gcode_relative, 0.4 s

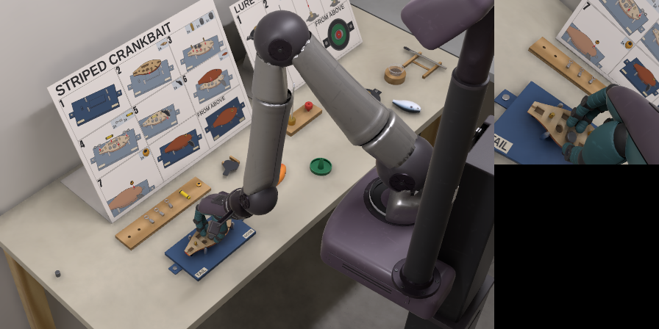R 414 171 45, 4 2 -100, 99 -10 4, 20, tips 15 30 124, 24 65 126, 7 65 126, -10 41 64, -22 40 57. Base. Camera -303 1023 1408, 41 -57 -71, -80 -59 1

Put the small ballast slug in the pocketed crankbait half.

G91 G1 X0.2 Y0.1 Z14.0 A0.0 B0.0 C0.0 S19.4
M100 (ring) 0.0 -0.4 2.0
M100 (little) 0.7 -1.1 3.1
